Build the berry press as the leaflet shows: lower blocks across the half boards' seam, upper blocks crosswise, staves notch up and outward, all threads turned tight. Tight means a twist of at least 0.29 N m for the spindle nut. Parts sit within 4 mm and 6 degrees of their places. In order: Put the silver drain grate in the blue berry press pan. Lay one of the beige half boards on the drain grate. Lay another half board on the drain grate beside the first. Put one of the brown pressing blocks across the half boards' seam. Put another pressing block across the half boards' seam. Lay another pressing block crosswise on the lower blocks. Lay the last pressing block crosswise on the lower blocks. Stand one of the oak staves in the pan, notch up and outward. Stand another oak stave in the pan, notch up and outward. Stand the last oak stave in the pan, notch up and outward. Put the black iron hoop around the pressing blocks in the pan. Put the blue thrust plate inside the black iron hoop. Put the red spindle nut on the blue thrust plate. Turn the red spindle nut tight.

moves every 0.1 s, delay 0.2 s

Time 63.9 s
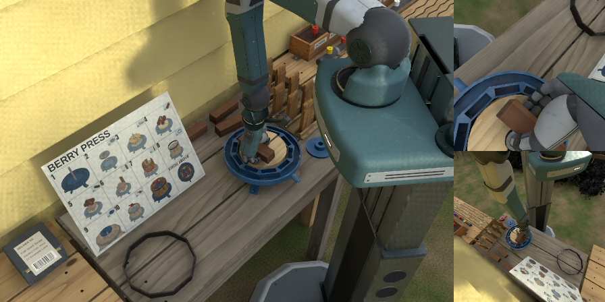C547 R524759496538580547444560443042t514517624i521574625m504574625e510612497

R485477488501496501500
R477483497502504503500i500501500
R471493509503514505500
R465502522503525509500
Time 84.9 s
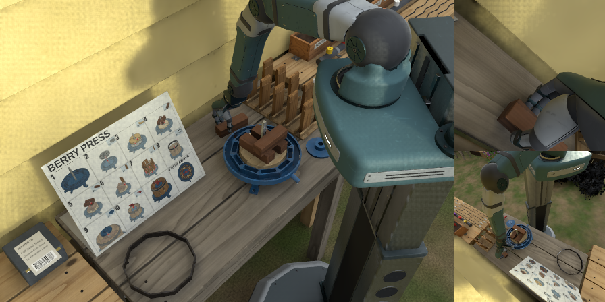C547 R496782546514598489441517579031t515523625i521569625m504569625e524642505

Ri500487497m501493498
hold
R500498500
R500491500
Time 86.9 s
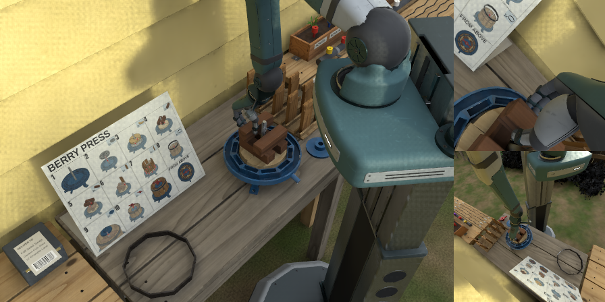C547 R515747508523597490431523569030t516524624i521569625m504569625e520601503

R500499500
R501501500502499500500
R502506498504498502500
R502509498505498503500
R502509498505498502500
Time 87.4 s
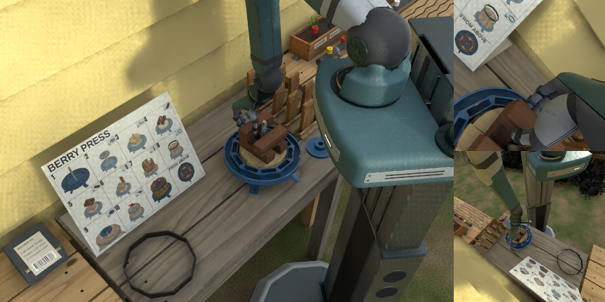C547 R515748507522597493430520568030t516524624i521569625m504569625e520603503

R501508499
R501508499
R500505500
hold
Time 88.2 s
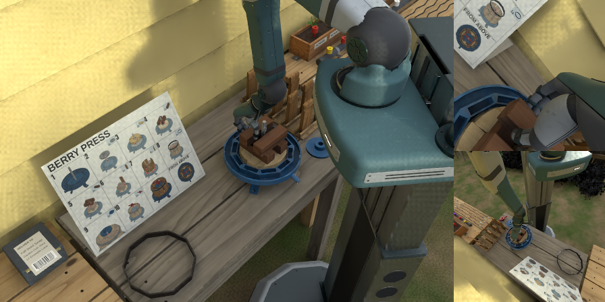C547 R515752507519598499428515568030t516524624i521569625m504569625e519609504

Rt500510498i500493499m500497499
Rt501500500i500499500m500499500
Rt500498500i500502500m500502500
Rt500497500i500504500m500504500
Rt500497500i500504500m500504500
Rm500503500
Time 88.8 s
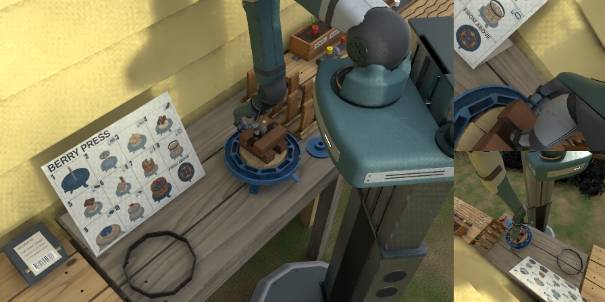C547 R515752507519598498428515568034t516521624i521571625m504570625e519609504

Rt500499500m500502500
Rt499500500i500501500
R500496500t499500500
R500490500
R500484500
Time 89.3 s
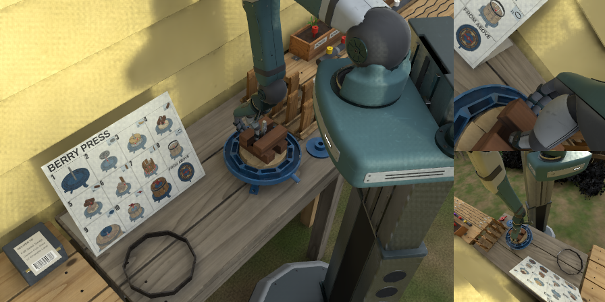C547 R515752507520598498428515568040t516519624i521574626m504574625e519608504

R500482500
R500486500
R500493500
R500498500
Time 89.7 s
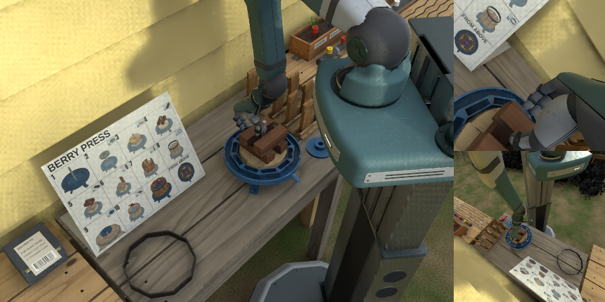C547 R515746507519598499428515568041t515519624i521575626m504574625e520602503

hold
hold
Rt500499500i500502500
Rt500493501i499509501m500492497
Rt500482501i497520501m500478480
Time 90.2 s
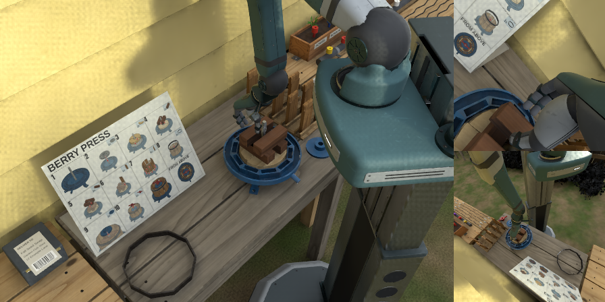C547 R515745507520598498428515568041t515519624i521575626m504574625e520601503

Rt500477500i495522499m501471461
Rt500478498i495520497m502480457
Rt500485497i497512497m501493473
hold
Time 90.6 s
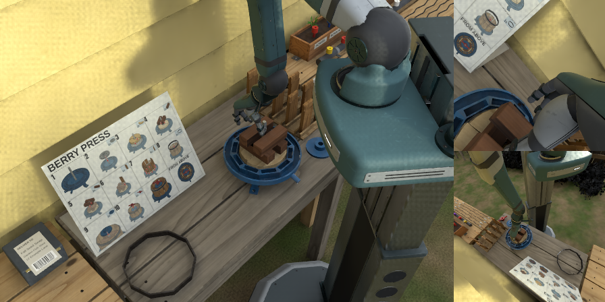C547 R515745507520598498428515568066t515493624i516603625m506544581e520601503

Rm500500496
hold
hold
hold
hold
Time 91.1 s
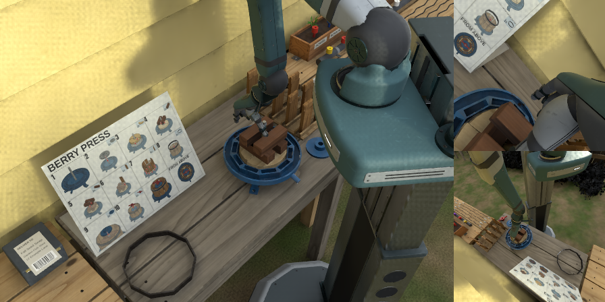C547 R515745507520598498428515568071t515488623i515604624m506544574e520601503

hold
R505496499500504502500t500515502i500489501
R511492498500510505500t500517502i500487501
R523490501500519508500t500515501i500488500
R534490505500526511500i500494500
R541493515501531512500t500507500i500492500m500500499
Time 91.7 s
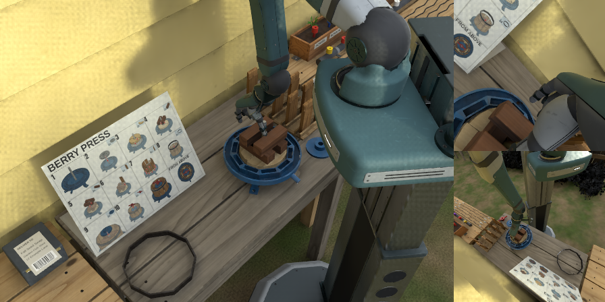C547 R518743507515599497434512574051t515502625i515592626m506544574e524600505

R543498524501533512500t500504500i500496500m501500500
R545502533502534512500t500510500i500490500m500500499
R546503537502534512500t500500499i499500500m500500501
R548505541503534512500t500498500i500502500
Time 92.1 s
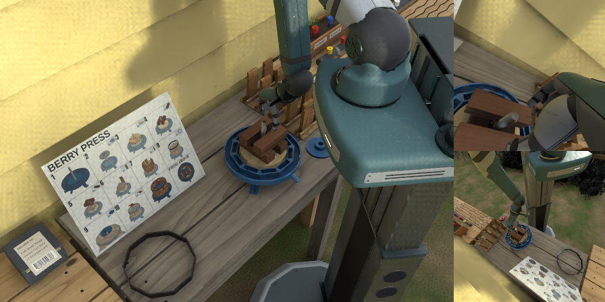C547 R536741516493600496478502598037t515511625i515583626m506544574e541603514

R549506543504533513500t500496500
R550506545505532513500
R550507545506530513500
R550507545506528513500
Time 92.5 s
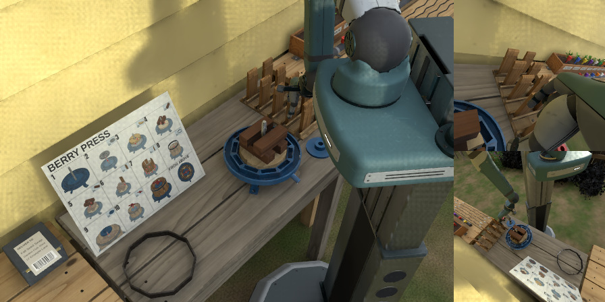C547 R554743533475596508526498597040t515509625i515584626m506544575e562607519

R549508543507527513500
R544507539507523511500
R537506533506518509500
R527504524504512506500
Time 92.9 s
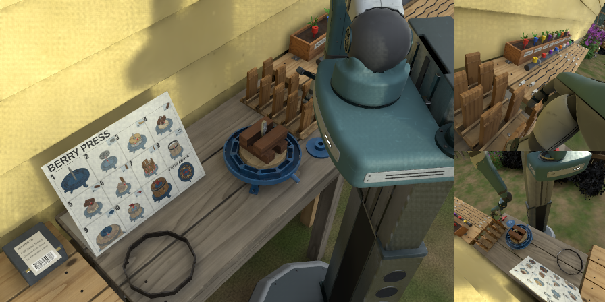C547 R570745550465590526557498582040t515509625i515585626m506544575e577613519

R518503515503508504500
R510501507
hold
R501500500500500500500
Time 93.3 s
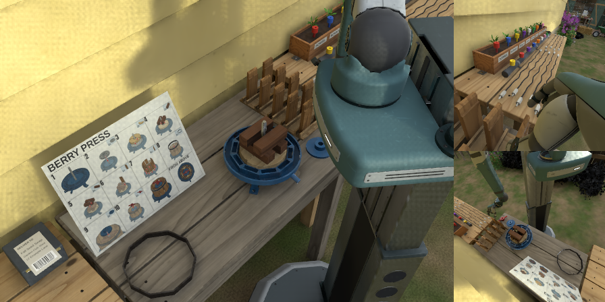C547 R580747559462585537570500571040t515509625i515585626m506544575e582616519

hold
R500501500t500505500i500496500
R500507499501501501500
R500514499502502501500t500505500i500496500
R500518499501501501500t500503500i500495500
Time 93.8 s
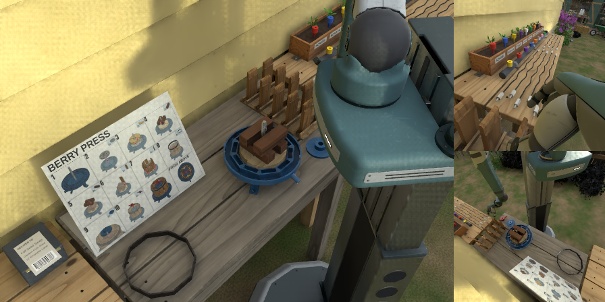C547 R580748559462585538571500571035t515512625i515582626m506544575e582617519

R500517500t500503500i500495500
R500511500t500503500i500495500
Rt500504500i500495500
Rt500504500i500494500
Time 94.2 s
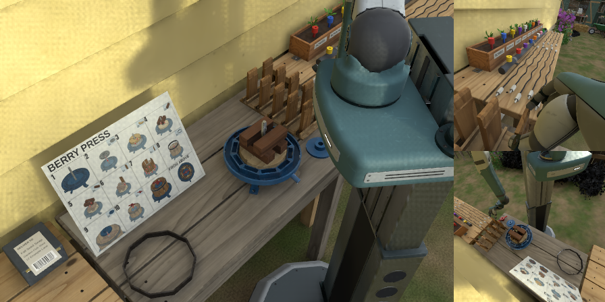C547 R580755559462584539571500570028t515516625i515576626m506544575e582624519

Rt500500499i500499500
Rt500504499i500496499m500500498
Rt500505499i500495499m500500497
R500498500m500500497
R500491500m500500497
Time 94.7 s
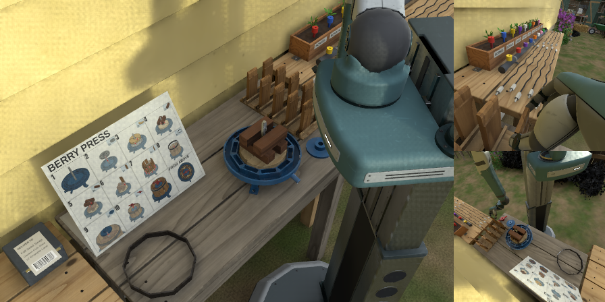C547 R580755559462584539571500570027t515517624i515574626m506544574e582624519

R500482499t500504500i500496500m500500497
R501475494500499499500i500497500
R502473485500498497500
R502476467498495493500t501503500
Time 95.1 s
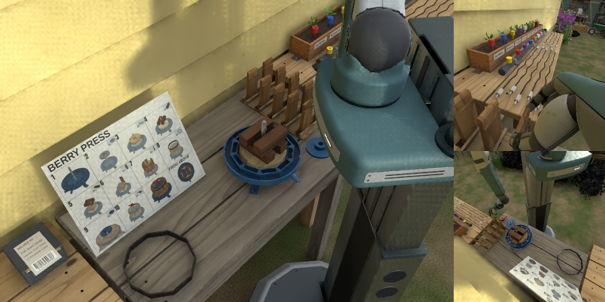C547 R580750559462584539571500570026t515517624i515574626m506544570e582618519

R498481451497492490500
R486485444495488489500
R473488443493483489500i501497499m500500501
R464490444492480489500t500503499
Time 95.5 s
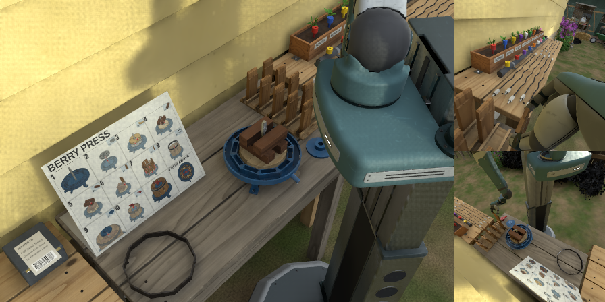C547 R579740540470590532563494578027t515517624i515574626m506544569e583609518

R460491446492478490500t499503500
R460491450492476490500
R463492454493477491500
R469495463495480493500
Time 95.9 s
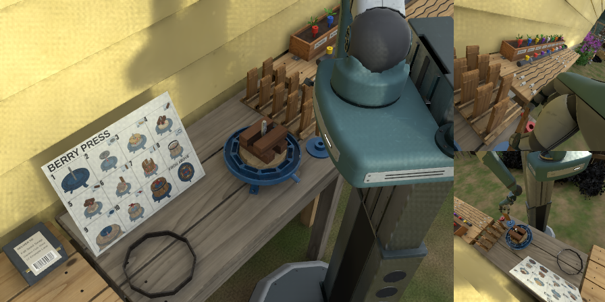C547 R565736517478597513535496594027t515517625i515574625m506544570e572606519

R475497472496484495500
R483498482497489497500
R489498488498493498500
R494499493499496499500
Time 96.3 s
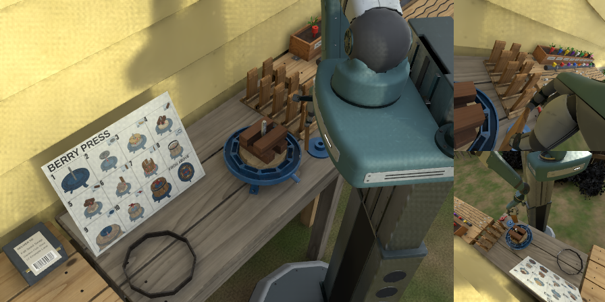C547 R556734505484599503513499599027t514517625i515574625m506544570e560607519

hold
R498500500
hold
R499500501500500501500t501505499i500496500
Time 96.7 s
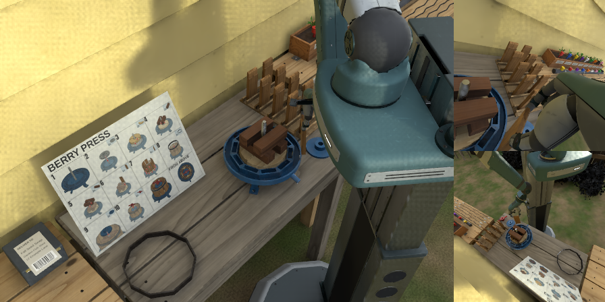C547 R554734502485599501508500600027t514517625i515574625m506544570e558607518

R496501501500502503500t501507499i500494499m500500498
R492503502500504506500i500493499m500500497
R488504503500506508500t501507499i501492499m500500497
R486505503500507509500m500500497
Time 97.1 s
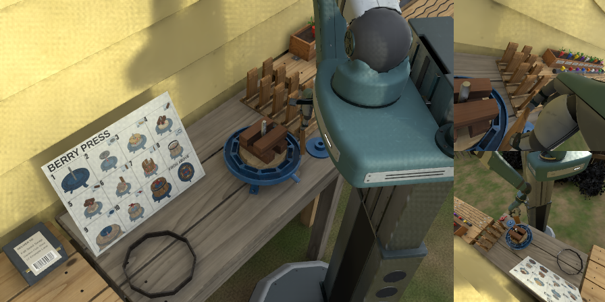C547 R552734503481598502511500599026t515518624i515574625m506544568e556607518

R490506502500504506500m500501498
R496507501501502503500
R499505501
R500502500
